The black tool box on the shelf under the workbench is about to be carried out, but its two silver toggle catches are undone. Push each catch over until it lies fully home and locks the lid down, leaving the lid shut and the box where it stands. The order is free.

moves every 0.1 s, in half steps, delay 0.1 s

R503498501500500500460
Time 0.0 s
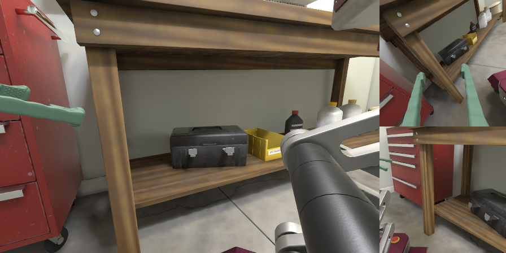C513 R442503316522530593590530469096e461405230

R513514516494502501460
R528542540485504500460
R539562560478506501460
R541568565477506501460
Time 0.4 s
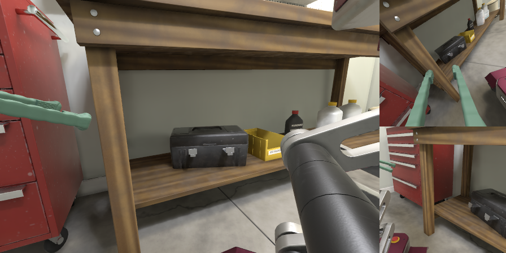C513 R447511324525538589589527463029e458406237

R545572570477506501471
R546570572477504501500
R545568574475502502500
R544564572477500503500
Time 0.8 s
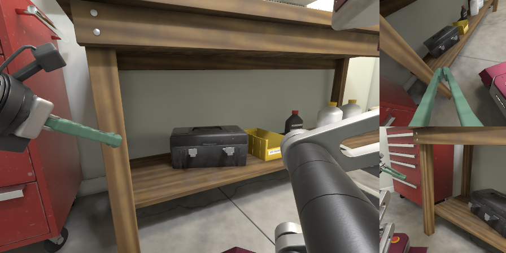C513 R457527340528554580587520456000e454412253

R542564573479498502500
R544564577479496502500
R544560577480494504500
R545558579482492503500
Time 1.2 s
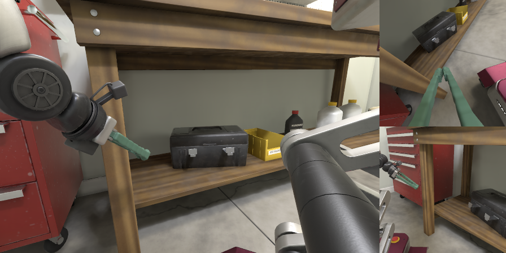C513 R466541357525565571588515455000e453421266

R545558581483492501500
R550556581485490500500
R554552581486488502500
R553550584487486501500
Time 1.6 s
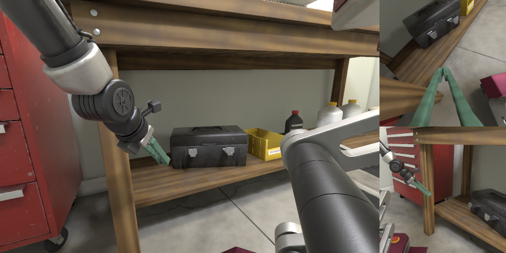C513 R476554375521573564591510460000e456441272

R543548586489484500500
R541546587489480500500e541588576
R540542587492478501500e541558596
R541540591494476501500e544542607
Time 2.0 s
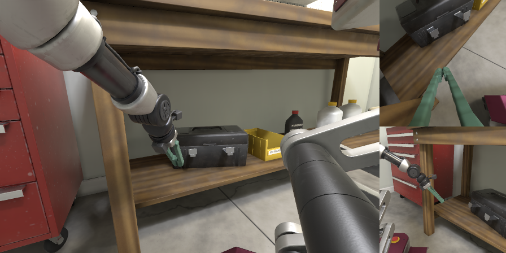C513 R483563392515578561595506470000e462460278

R543538595495474498500e550534616
R540534594498472496500e555526613
R539528590500472496500e562520608
R535522581500474496500e562516600
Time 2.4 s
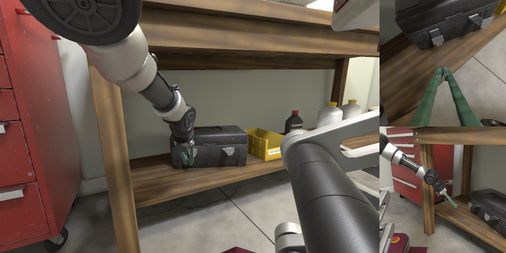C513 R493573415504580560600501491000e476469305

R522512551501480497500e545508570
R512504523e525504537
Re510500518
hold
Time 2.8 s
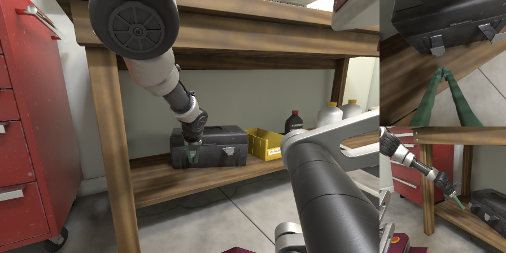C513 R495575422500580560600500500000e481470313

hold
hold
R505498496
R507496495
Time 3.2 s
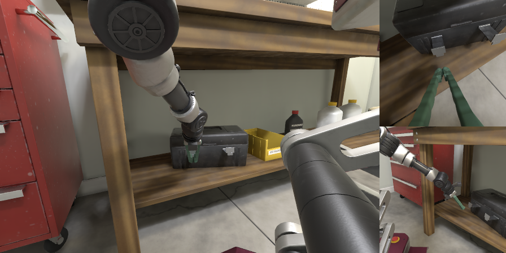C513 R495574422500580560600500500000e481470312

hold
hold
R505500496
hold
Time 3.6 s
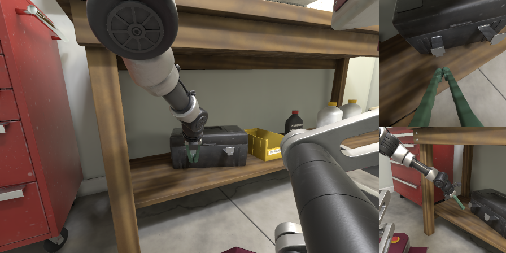C513 R496574422500580560600500500000e481470312

R504504500
R503524523502500499500e535498550
R506544545506500499500e563502580
R508534549509500501500
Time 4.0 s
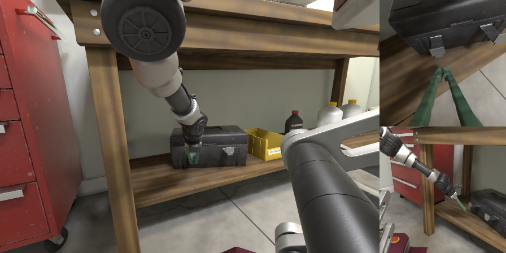C513 R496578426500579561600499500000e483471316

R506514539509500501500
R503486523509500501500
R505462511510500502500
R503448507512500502500e481492486
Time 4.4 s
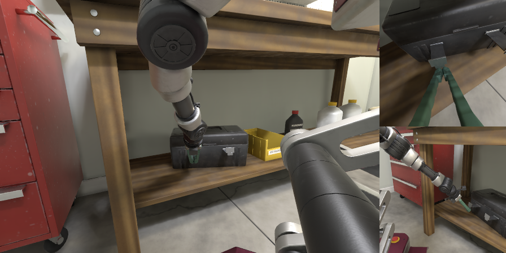C513 R496578435500574567600500500000e490474321

R504446514511500500500
R502448521509500501500
R503452527509500501500
R504462535509500501500
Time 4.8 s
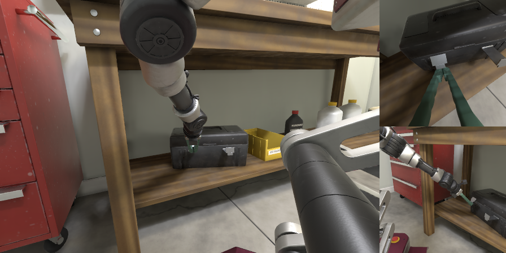C513 R496567440500569573600500500000e487471320

R503468542508500499500
R503480542
R502488536
R506496528
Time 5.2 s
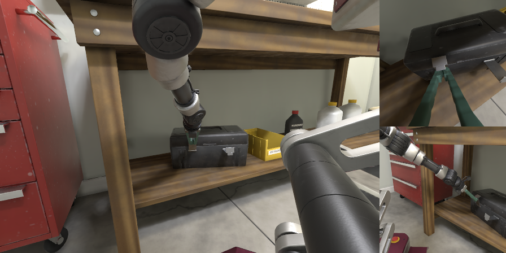C513 R496562448500566575600500500000e489469325

R504498520
R504498509
hold
hold
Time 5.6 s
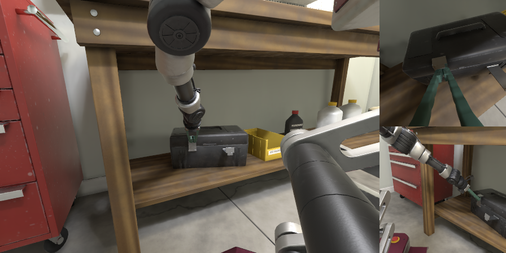C513 R496562453500566575600500500000e495467331

hold
R521504458497502499500
R539508423495502498500e455514445
R556512408493502499500e457510446
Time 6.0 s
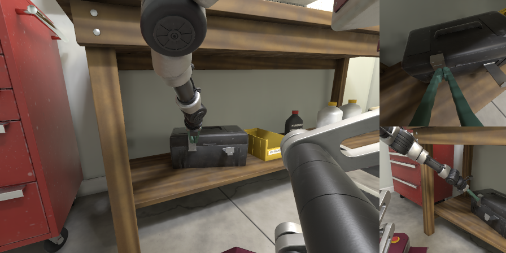C513 R499562446501567574600499500000e489468324

R573518416490502498500e474498470
R588526427487504495500e492478508
R594532440482506494500e509462542
R599536457482506494500e530464561
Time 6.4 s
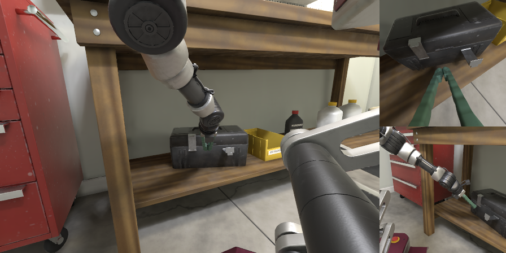C513 R516567430505573568600496497000e485465322

R602538469482504494500e546474567
R595534479485504496500e550490557
R584528483487504495500e547500543
R547516488490502498500e529502522
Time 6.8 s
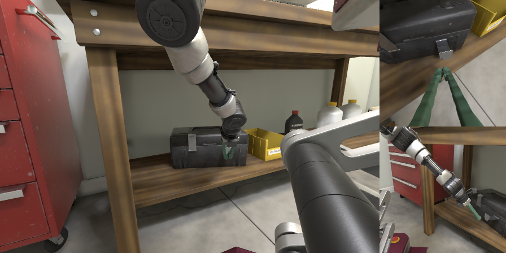C513 R537575426509579560600492495000e494463333

R517504495e513502510
Re503498503
hold
hold
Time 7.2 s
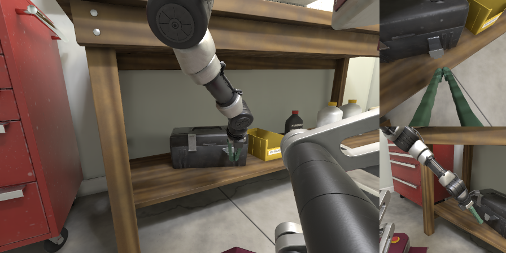C513 R539575425510581558600492495000e496463334

hold
R499500498
hold
R499500498
